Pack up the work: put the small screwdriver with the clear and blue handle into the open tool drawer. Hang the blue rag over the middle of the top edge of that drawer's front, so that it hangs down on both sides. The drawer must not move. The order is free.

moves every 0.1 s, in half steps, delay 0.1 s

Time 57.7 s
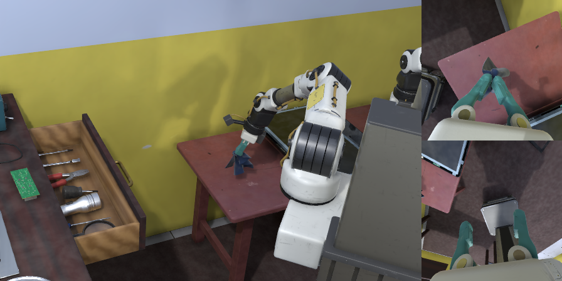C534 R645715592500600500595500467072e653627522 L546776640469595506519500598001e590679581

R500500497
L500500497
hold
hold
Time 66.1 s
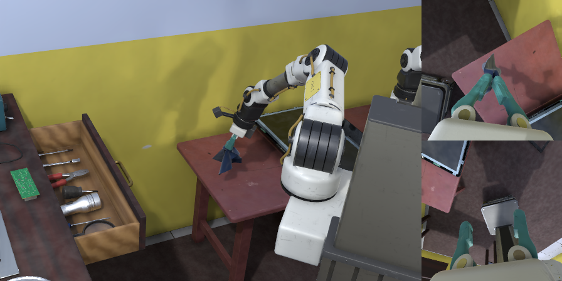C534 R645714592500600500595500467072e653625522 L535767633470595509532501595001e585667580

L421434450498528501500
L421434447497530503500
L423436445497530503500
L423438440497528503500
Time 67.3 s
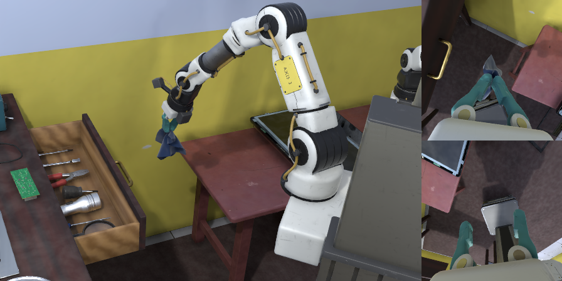C534 R645714592500600500595500467072e653625522 L488730595475594524582508557001e549629549

L428470427498522504500
L422482435500516503500
L417494442500510503500
L417502451
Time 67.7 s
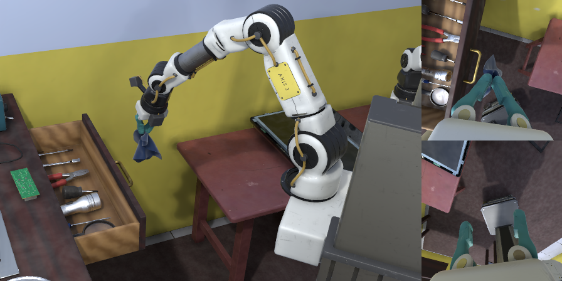C534 R645714592500600500595500467072e653625523 L474724582476594526589510545001e541628538

L419508457
L425514460
L433520463502500499500
L444526469505500496500
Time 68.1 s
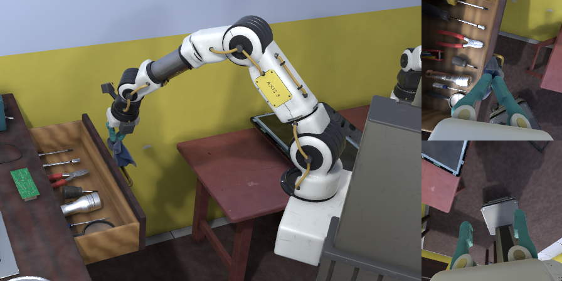C534 R645714592500600500595500468072e653625523 L456726572477594526590510543001e531634536

L455532476503500495500
L469536482503498495500
L478540487503498497500
L484542490503500497500
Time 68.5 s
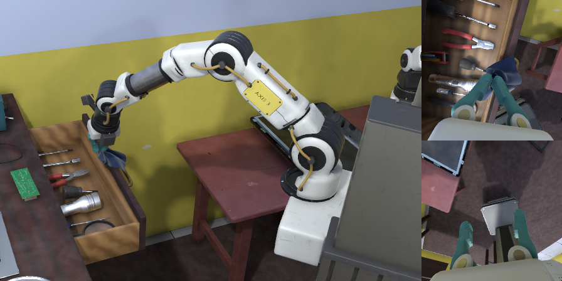C534 R645714592500600500595500467072e653625522 L447732568481594528590506543001e522643534

L488538492503500497500
L496522495
L500508497
hold
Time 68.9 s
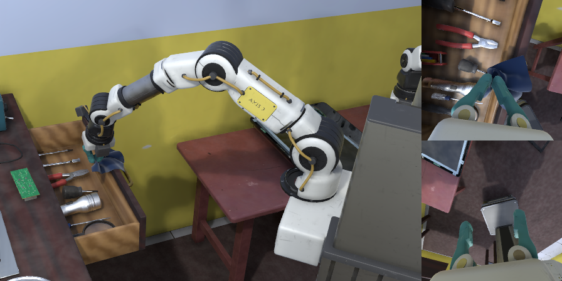C534 R645714592500600500595500467072e653626523 L444739567482594530590503544001e517648533

hold
hold
hold
hold
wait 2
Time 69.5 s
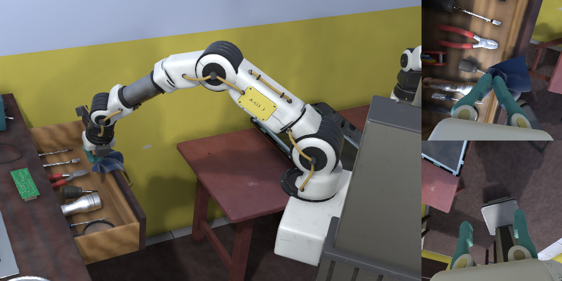C534 R645714592500600500595500467072e653626523 L444739566482594530590503544001e517648533

hold
hold
hold
hold
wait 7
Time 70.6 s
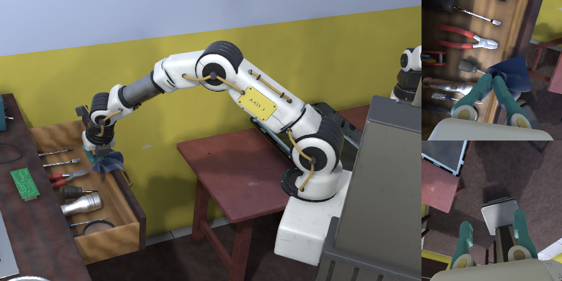C534 R645714592500600500595500467072e653626523 L444739566482594530590503544001e517648533

hold
hold
hold
hold
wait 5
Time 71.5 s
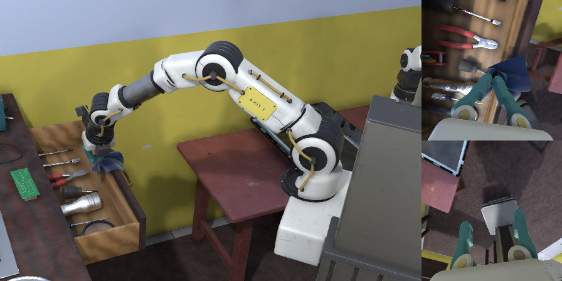C534 R645714592500600500595500467072e653626523 L444739566482594530590503544001e517648533

hold
hold
hold
hold
hold
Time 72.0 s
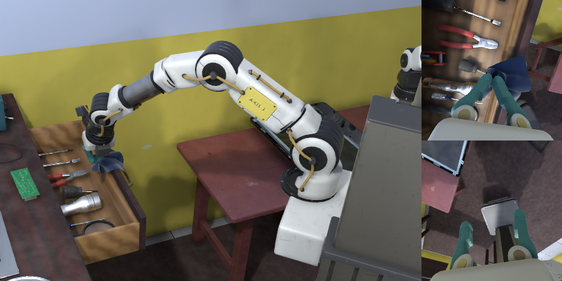C534 R645714592500600500595500467072e653626523 L444739566482594530590503544001e517648533

hold
hold
hold
hold
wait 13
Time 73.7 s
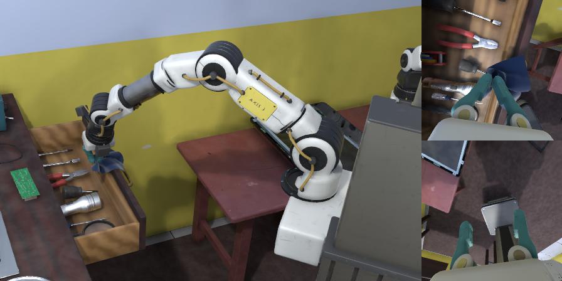C534 R645714592500600500595500467072e653626523 L444739566482594530590503544001e517648533

hold
hold
hold
hold
L502500499500500500521
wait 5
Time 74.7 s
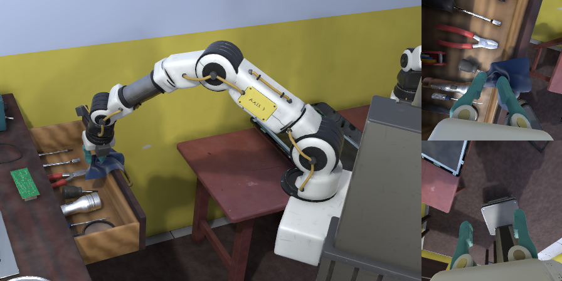C534 R645714592500600500595500467072e653626523 L444739567482594530590503544022e517648533

L500498497
L498478494498500501500
L498454491497500503500
L509438489493500501500
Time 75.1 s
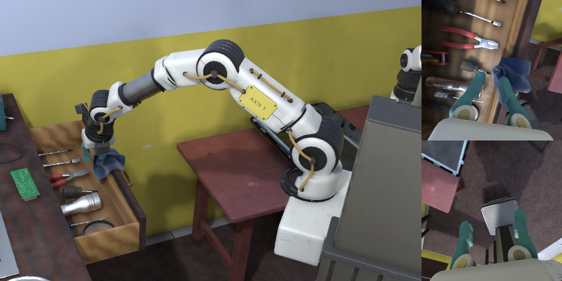C534 R645714592500600500595500467072e653626523 L444736566482594529590504544022e518647533

L526434485489500499533
L544438480483500496500
L555446478482498492500
L552458481484498490500
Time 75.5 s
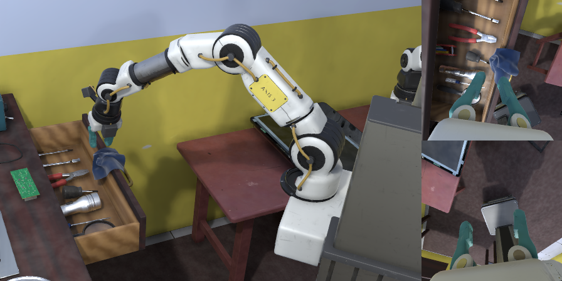C534 R645714592500600500595500467072e653626523 L450723563482596520590507543022e525638534

L541470486486500493500
L522486491
L509496495
L503502497499500498500
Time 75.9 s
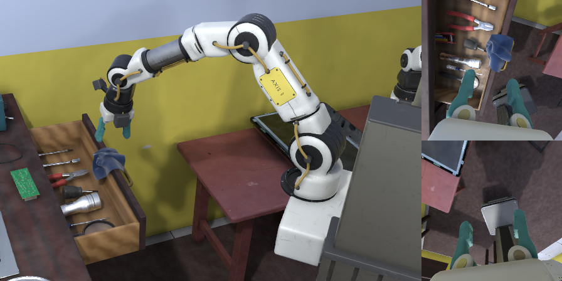C534 R645714592500600500595500467072e653626523 L457717561485598513590507543055e532632535

hold
hold
hold
L502504499500488500465
L502506499500474497500
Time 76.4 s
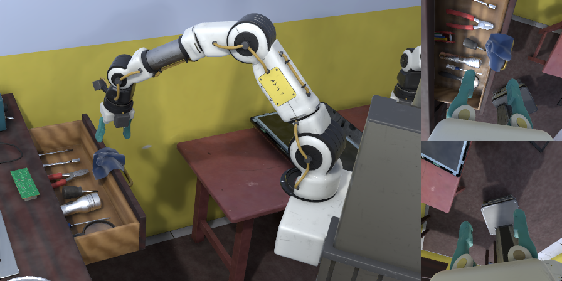C534 R645714592500600500595500467072e653625523 L457717561486598513590507543055e532632535

L500510500500466497500
L500510500500464500500
L500510500500464500500
L503510500500462500500
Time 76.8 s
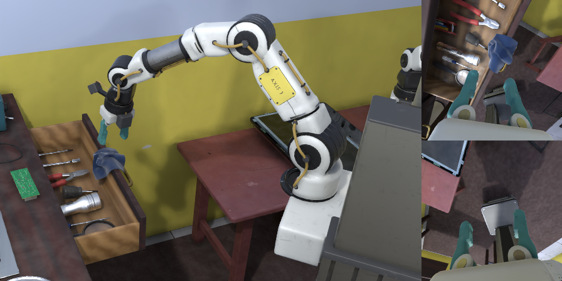C534 R645714592500600500595500467072e653625523 L457719561485598509578506562034e533633537

L503512500500462500500
L502512499500462500500
L500510500501462502500
L500510500501462502500
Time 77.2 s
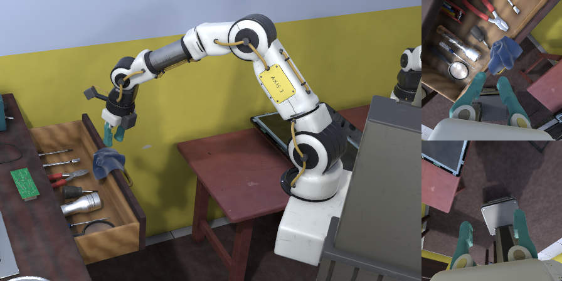C534 R645714592500600500595500467072e653625523 L457721562483598505558506581020e533634541

L503510500501462502500
L502510499501462502500
L500510500501462502500
L500510500503462503500
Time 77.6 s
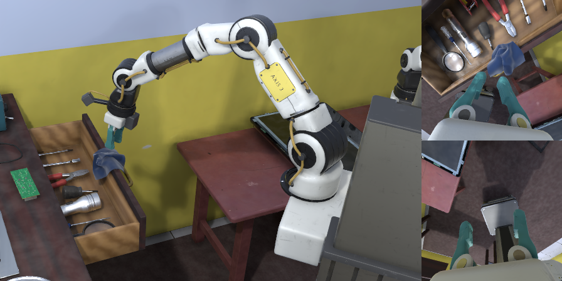C534 R645714592500600500595500467072e653625522 L457723562481598501537506593020e534636545

L501510502501462504500
L503512500501462504500
L501510502503462503500
L500510500503462503500
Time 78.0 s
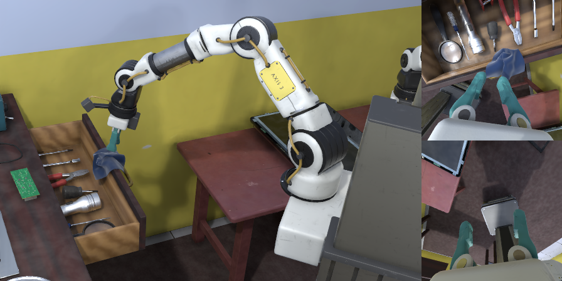C534 R645714592500600500595500467072e653625522 L457725562479598496506505600020e535638549

L502510499502464506500
L502510499502464506500
L500510500502464506500
L500510500502464506500
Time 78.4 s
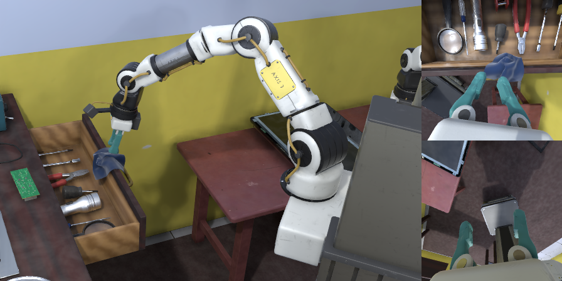C534 R645714592500600500595500467072e653625522 L457727563478597492479503598020e536640552

L501508502502470506500
L502506499501478504500
L502504499501488502500
hold
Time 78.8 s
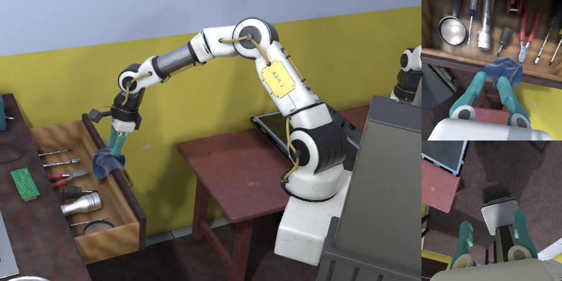C534 R645714592500600500595500467072e653625522 L457729563477597489458501591020e537642556

hold
L500520497500500500496
L499538496
L498544494
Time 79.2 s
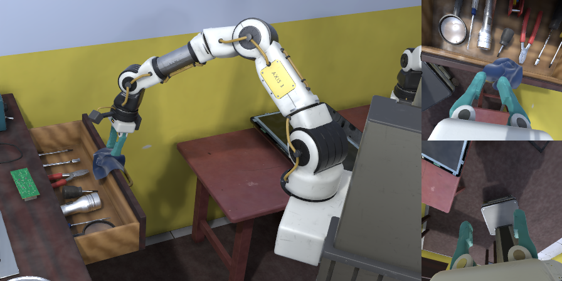C534 R645714592500600500595500467072e653625522 L457729563477597489456500590020e537643556

L499536496
L500530497
L502526499
L500516497
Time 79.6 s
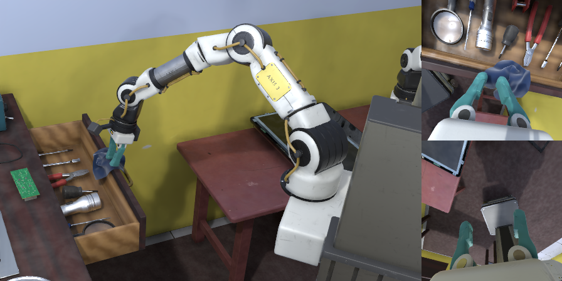C534 R645714592500600500595500467072e653625522 L456738563477597488456501590016e534647557

hold
hold
L503504497500500500492
L503504497500500500492
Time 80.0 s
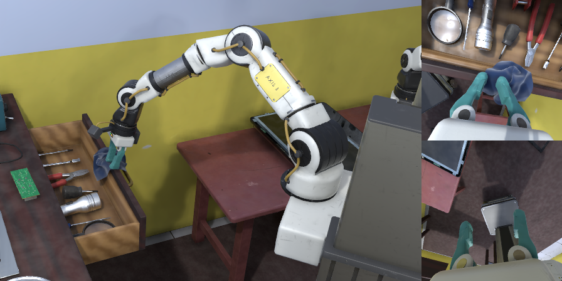C534 R645714592500600500595500467072e653625523 L456739563477597489456500590016e533648558

L500504497500500500492
hold
L502502499500500500495
L503502497
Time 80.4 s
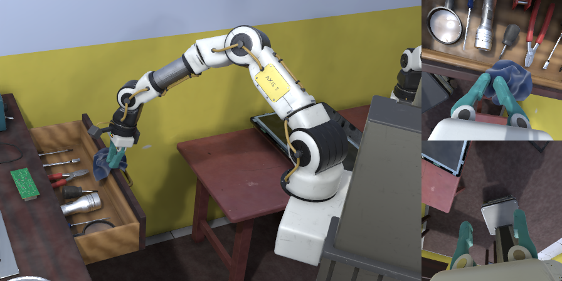C534 R645714592500600500595500468072e653626522 L456740563477597488456500590006e533648558

hold
hold
hold
hold
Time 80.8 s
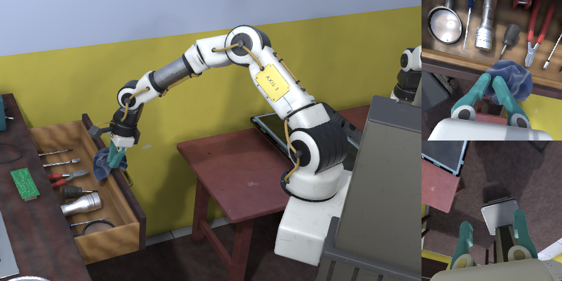C534 R645714592500600500595500467072e653625522 L456740563477597488456500590001e534648558

hold
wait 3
L500484494
L502470490
L507468481
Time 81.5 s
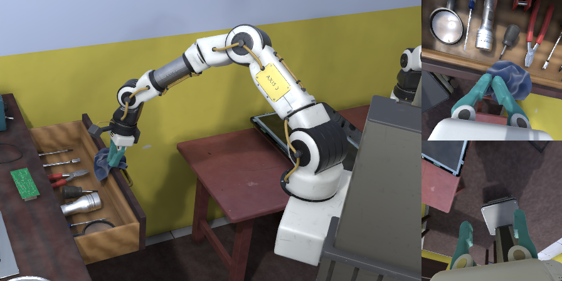C534 R645714592500600500595500467072e653625522 L456738562477597488456500590001e534647557

L510480472
L512498468e510488496
L515512468
L513522472
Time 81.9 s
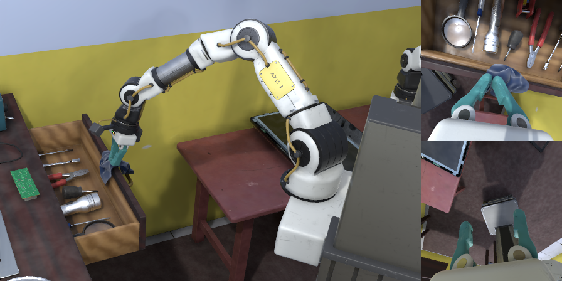C534 R645714592500600500595500467072e653626522 L458735557477597489456500590001e536643555

L510524478
L505518488
hold
hold
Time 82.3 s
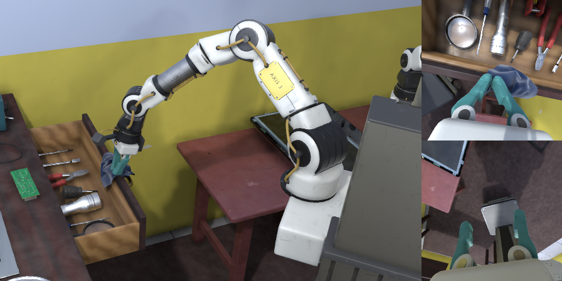C534 R645714592500600500595500467072e653626522 L460739554477597488456500590001e535643555

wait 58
L496502495
L489504494
L485504492
L486504493500500500517
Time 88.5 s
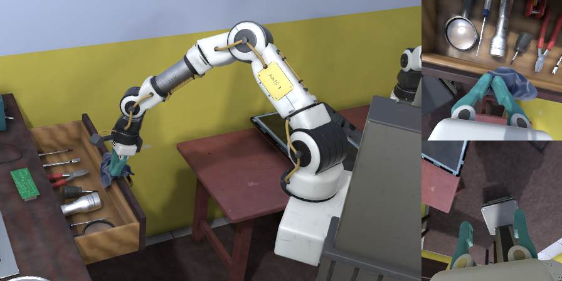C534 R645714592500600500595500467072e653626522 L458739553477597488456500590001e534644555

hold
L497502497
L499500498501500502500
hold
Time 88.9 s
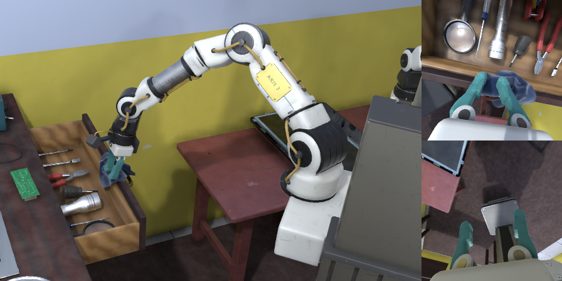C534 R645714592500600500595500467072e653626522 L457739553477597488456501590018e533645554

hold
hold
L503472497
L502446499500502500532
L496442501499514498500
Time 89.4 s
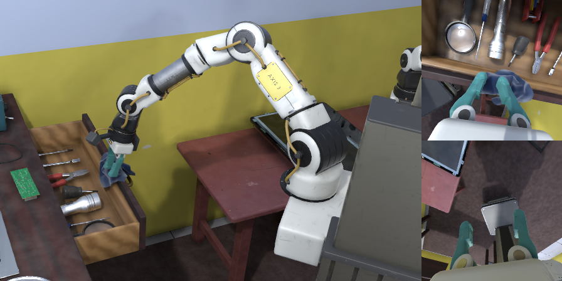C534 R645714592500600500595500467072e653626522 L457736553476597489456500590018e534644554

L490456504500526497500
L484474503500532497500
L481484503499536498500
L481492503497536497500
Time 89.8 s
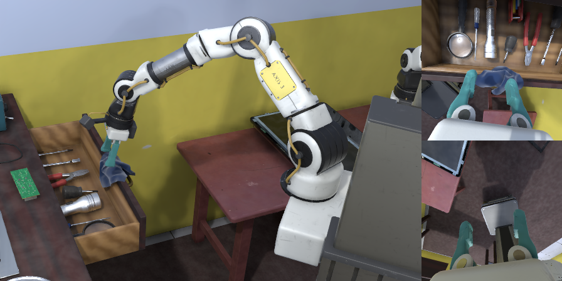C534 R645714592500600500595500467072e653626522 L454727554476597493474501596050e535639550

L483494505499536498500
L481494503499538498500
L481492503500538500500
L481492503500536500500
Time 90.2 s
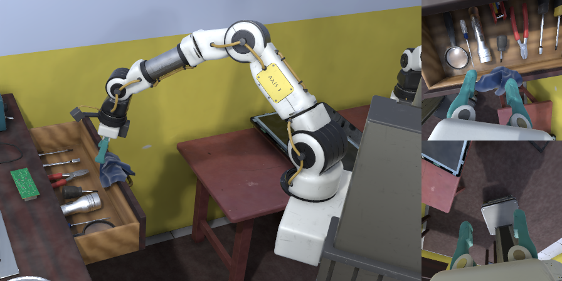C534 R645714592500600500595500467072e653626522 L450726555476597497501503600050e532639547

L481492503500536500500
L481494503498538501500
L481492503498538501500
L481492503500536503500
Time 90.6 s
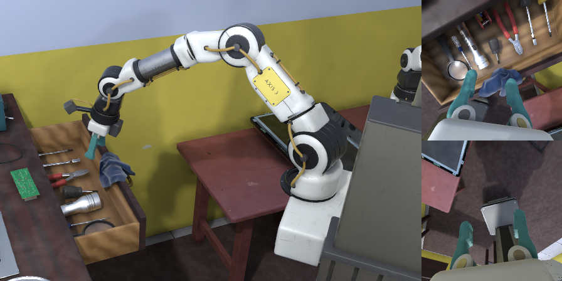C534 R645714592500600500595500467072e653626522 L446724556476597503528504596050e529640543

L481492503500536503500
L481494503498536504500
L481494503498536504500
L483492505498536504500
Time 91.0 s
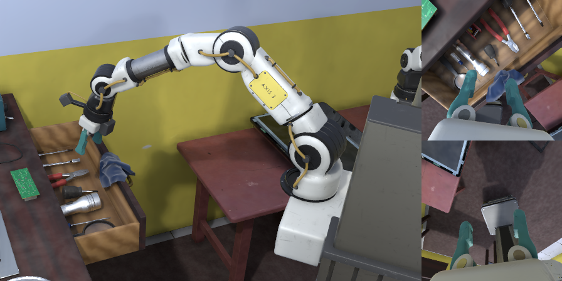C534 R645714592500600500595500467072e653626522 L442723557476597507549506587050e526641540

L481492503500538506500
L481492503500536506500
L483494502500534506500
L487494503498528504500
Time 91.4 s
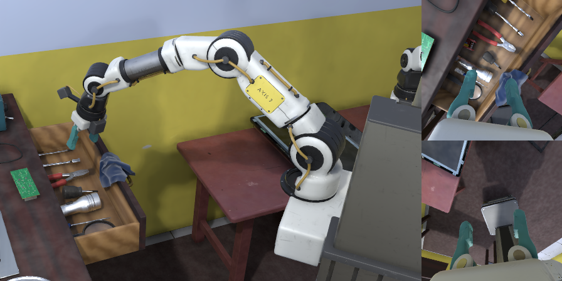C534 R645714592500600500595500467072e653626522 L438721559475596514572509569050e523643537

L490496501500522503500
hold
L500500497501504502500
L502500499
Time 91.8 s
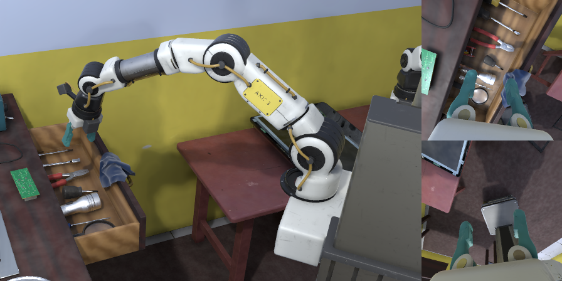C534 R645714592500600500595500467072e653626522 L436720559476596516580510558050e521644535

hold
L500502497500502500500
L499506493496510501500
L497510487490520504500
L494514484486528505500
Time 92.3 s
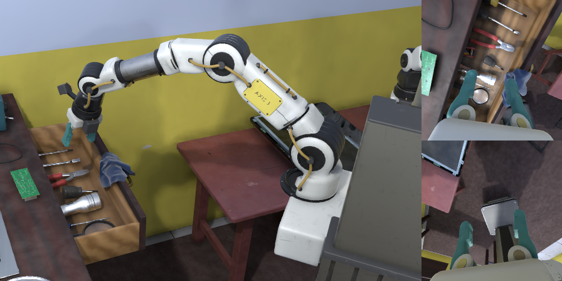C534 R645714592500600500595500467072e653626522 L436720559476596516581511557050e521644535

L493516483486534505500
L491518481484536503500
L493518480483536505500
L494518481483534505500
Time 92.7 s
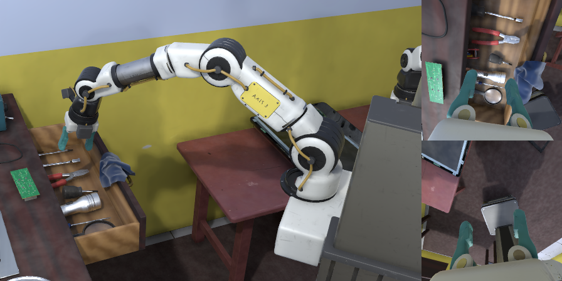C534 R645714592500600500595500467072e653626522 L434724555476596511592519534050e519647534

L494518481484534503500
L491516481486534502500
L491516481486534502500
L494514484489528502500
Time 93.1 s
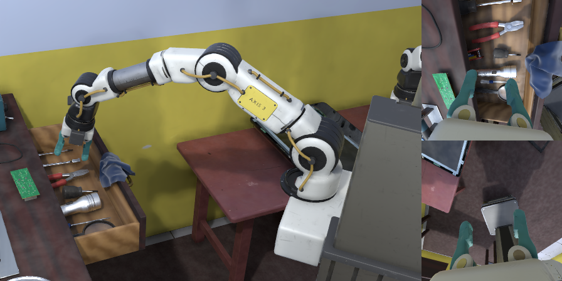C534 R645714592500600500595500467072e653626522 L432727552476597506597523507050e517650533

L496510490490520501500
L499506493493510501500
L500502494498504501500
hold
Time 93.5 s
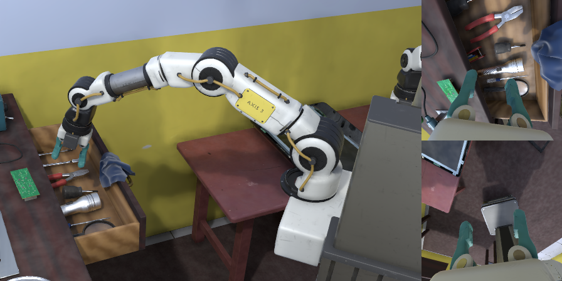C534 R645714592500600500595500467072e653626522 L431729550477597503597524490050e515652533

L502500499
hold
hold
hold
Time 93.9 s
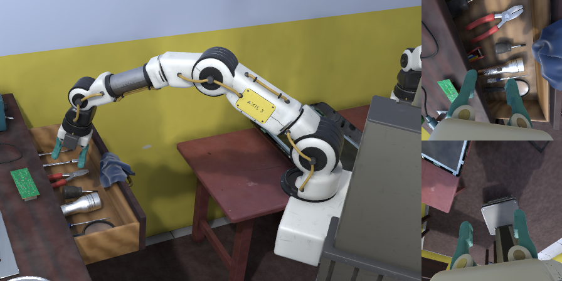C534 R645714592500600500595500467072e653626522 L431729550476597503596524490050e515652533

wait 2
L527482516504500502500
L553462536507500505500
L572448549510502505500
L582450553511502504500
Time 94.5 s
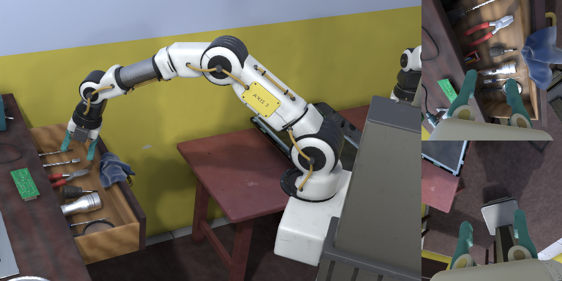C534 R645714592500600500595500467072e653626522 L438724555474596506596527490050e520645534

L590460557510502502500
L593472560510502502500
L597484561508502501500
L598494560507502499500
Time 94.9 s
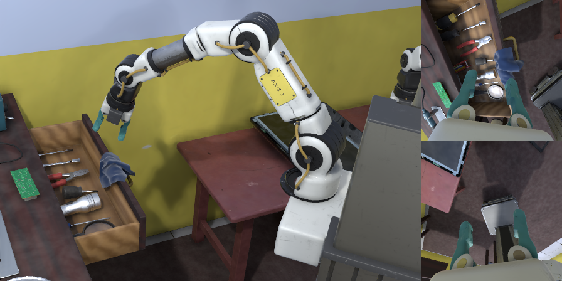C534 R645714592500600500595500467072e653626523 L456717567471595513595530491050e534631534

L599500562506502498500
L598504560507500496500
L598508560507500496500
L594508558507502499500
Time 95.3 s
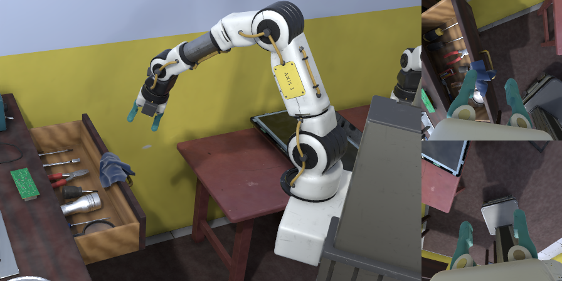C534 R645714592500600500595500467072e653626522 L476717580472594518595529493050e545624535

L579506548506502498500
L560504535
L536502519
L514502507503500500500
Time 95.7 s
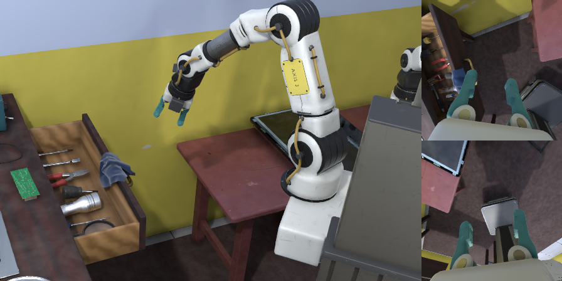C534 R645714592500600500595500467072e653626522 L491718589473594521595529493050e552622537

hold
L500500497
hold
hold
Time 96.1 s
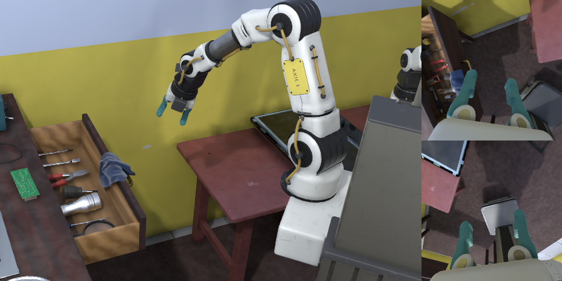C534 R645714592500600500595500467072e653626522 L492718589473594522595529493050e553622537

hold
hold
hold
hold
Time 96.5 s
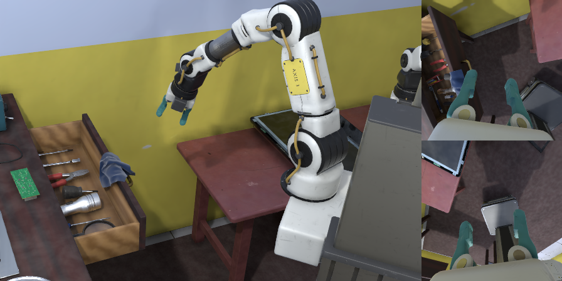C534 R645714592500600500595500467072e653626522 L492718589473594522595529493050e553622536

hold
hold
hold
hold
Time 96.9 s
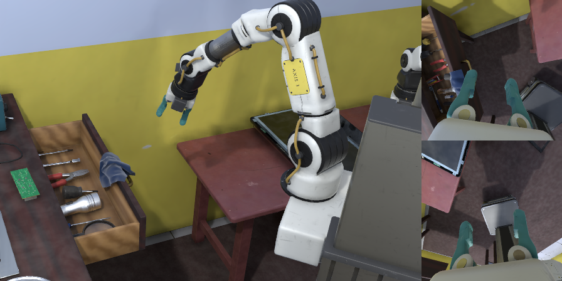C534 R645714592500600500595500467072e653626522 L492718589473594522595529493050e553622536

done
